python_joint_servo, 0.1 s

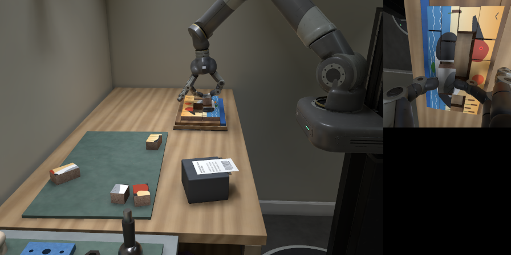R joints 40 40 -6 88 -19 67 -63, 468 -429 93, -11 0 -99, 99 1 -11, 29, tips 0 -29 158, 30 116 164, 0 23 160, -30 115 165. Torso joints 765. Base. Camera 457 1046 527, 5 -93 -37, -100 -5 0
arm.servo_j([0.707, 0.691, -0.098, 1.531, -0.339, 1.176, -1.102])
arm.gripper.move(0.029)
arm.move_thumb(0.000, -0.029, 0.158)
arm.move_index(0.030, 0.116, 0.164)
arm.move_middle(0.000, 0.023, 0.160)
arm.move_ring(-0.030, 0.115, 0.165)
torso.move(0.765)
base.move(0.000, 0.000, 0.000)

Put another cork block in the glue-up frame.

arm.servo_j([0.708, 0.701, -0.096, 1.530, -0.335, 1.167, -1.101])
arm.gripper.move(0.014)
arm.move_thumb(0.000, -0.027, 0.157)
arm.move_index(0.030, 0.120, 0.161)
arm.move_middle(0.000, 0.021, 0.159)
arm.move_ring(-0.030, 0.120, 0.160)
